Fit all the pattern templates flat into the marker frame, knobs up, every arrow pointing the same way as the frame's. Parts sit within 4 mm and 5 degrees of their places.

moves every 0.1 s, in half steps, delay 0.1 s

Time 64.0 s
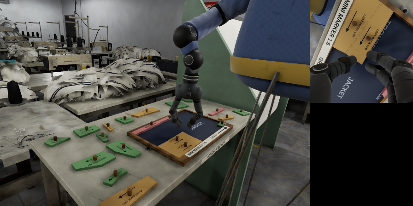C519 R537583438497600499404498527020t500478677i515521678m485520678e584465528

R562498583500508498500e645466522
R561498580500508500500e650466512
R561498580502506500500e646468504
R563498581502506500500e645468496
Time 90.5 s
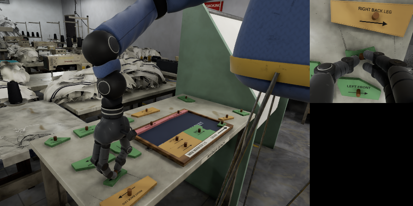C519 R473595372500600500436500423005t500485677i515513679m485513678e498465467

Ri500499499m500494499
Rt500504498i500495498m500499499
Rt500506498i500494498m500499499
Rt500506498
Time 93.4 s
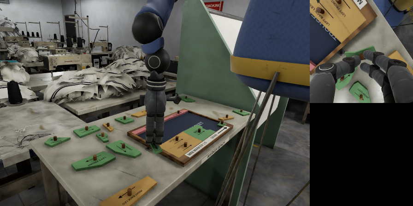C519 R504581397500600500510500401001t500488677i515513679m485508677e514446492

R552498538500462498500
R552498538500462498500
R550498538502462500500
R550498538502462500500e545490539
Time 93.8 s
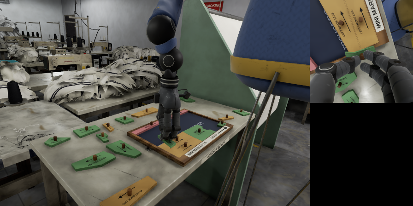C519 R515581405500600500538499408001t500488677i515513679m485508677e523444501

R552498538500462500500
R552498538500462500500t500503499i500493497e580518558
R551498540500462498500e590528558
R551498540502462498500e590526556
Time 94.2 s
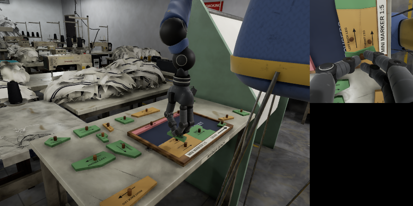C519 R526581414500600500563500422001t500487677i515513679m485508677e535445510

R550498538502462500500e598532555
R550498538502462500500e599526551
R552500538500462500500e593506543
R550496538500460500500e597500541
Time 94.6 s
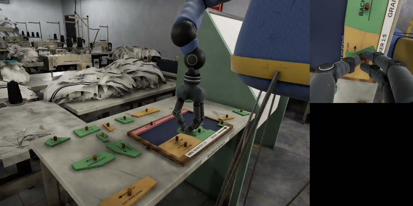C519 R537581423500600500582500443001t500487677i515513679m485508677e554451520

R552498538502462500500e619526542
R552498538502462500500
R554498538502462500500
R550498538500462500500
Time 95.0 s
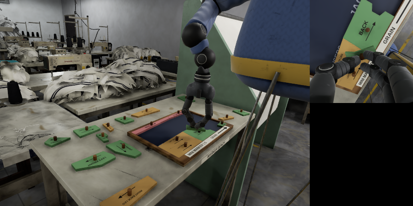C519 R548581432500600500595500469001t500487677i515513679m485508677e576454528

R550498538500462500500e627504521
R552498538500462500500e643514516
R552498538502462500500
R552498538502462500500
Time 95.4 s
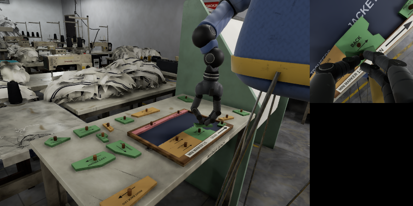C519 R559581441500600500600500498001t500487677i515513679m485508677e600454533

R550498538500460500500
R552498538500462500500
R552498538500462500500
R550500536502462500500
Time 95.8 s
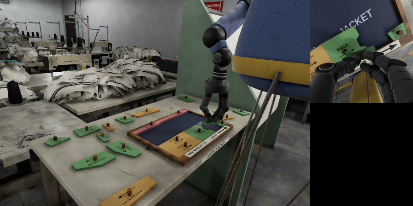C519 R571581450500600500597500526001t500487677i515513679m485508677e625452533

R546506535502464500500e622498478
R532522524500474500500e596512477
R519536513500486500500
R508534505502494500500
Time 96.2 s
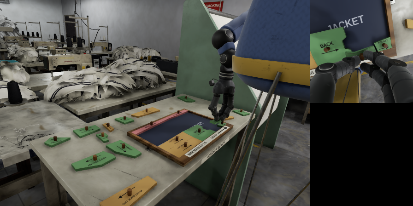C519 R580583457500600500587500549001t500487677i515513679m485508677e647452530

R500522500
R498508496500500500500
hold
hold
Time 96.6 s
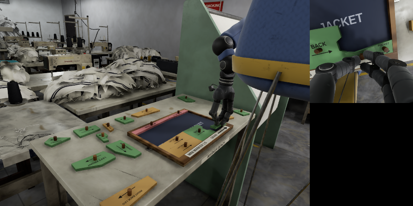C519 R581589458500600500586500552001t500487677i515513679m485508677e648455529

hold
R500498498
R500500496
hold
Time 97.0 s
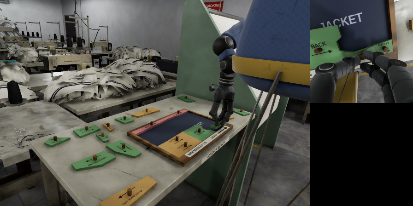C519 R581589458500600500586500551001t500487677i515513679m485508677e649454529

R500502496500498500500
R500504496
R500506496
R500508496
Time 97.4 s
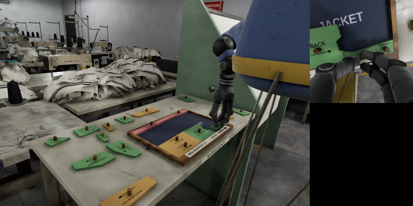C519 R581590458500600500585500552001t500487677i515513679m485508677e649455529

R500508496
R502506494
R504506494
R504504494
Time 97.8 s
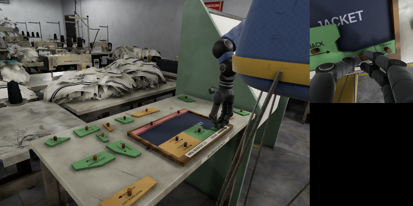C519 R581592457500600500585500552001t500487677i515513679m485508677e648456529

R502502496
hold
hold
Rt500503499i500495499
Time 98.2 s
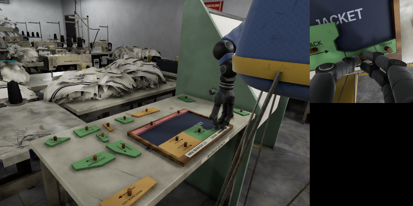C519 R582593457500600500585500552001t500487677i515513679m485508677e649457529

Rt500501500i500498500
Rt500499500i500501500m500501500
Rt500498500i500502500m500503500
Rt500497499i500504499m500504500
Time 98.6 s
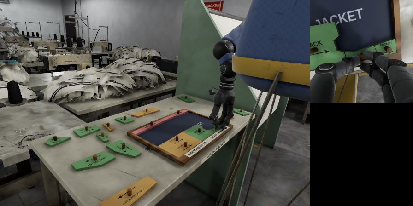C519 R582593457500600500585500552002t500486677i515513679m485508677e649457529

Rt500496499i500504499m500505500
Rm500506500
Ri500501500
R498496498t500496500i500503500m500506501
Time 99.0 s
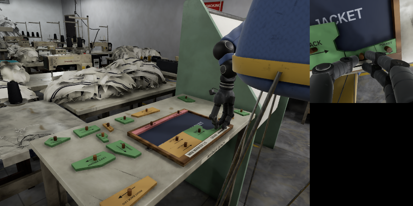C519 R582593457500600500585500552010t500482677i515517678m485513677e649457529

R500484498i500503500m500506501
R502470500
R513454511
R528448526500498500500m500501500
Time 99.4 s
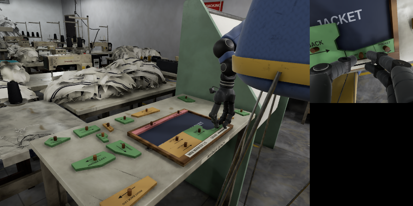C519 R582590458500600500585500552019t500479677i515520678m485520678e650455528

R547462549500496500500e611446468
R562482564500496498500
R567494575500496500500
R567496577500494500500
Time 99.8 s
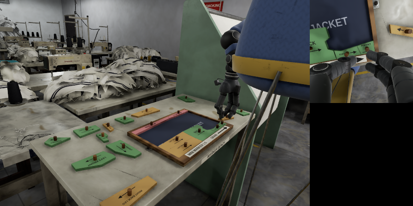C519 R591583468500600500584500554020t500478677i515520678m485521678e670446523

R567496577502494500500
R567498575502496500500
R569498575502496500500
R569498575502494498500
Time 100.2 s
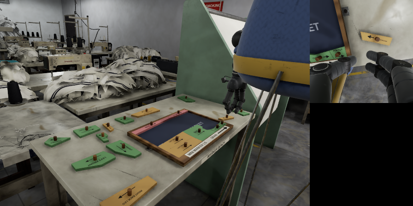C519 R606583485500600499582501557020t500478677i515520678m485521678e695439509

R569498577502494498500
R567498577500494500500e564484444
R569496575e558490446
R567498575502496500500e547490455
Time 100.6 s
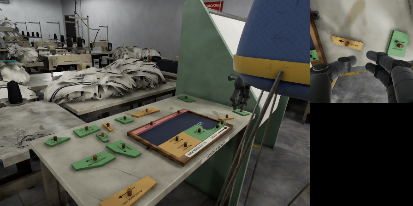C519 R621583502500600499579500561020t500478677i515520678m485521678e710434497

R567510571502494498500e530494470
R558518566502494500500
R543520547
R524514526
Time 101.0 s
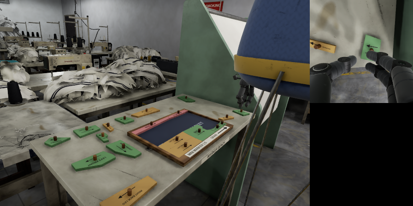C519 R635585517500600500577501564020t500478677i515520678m485521678e717433490

R509506509
R502500500
hold
hold
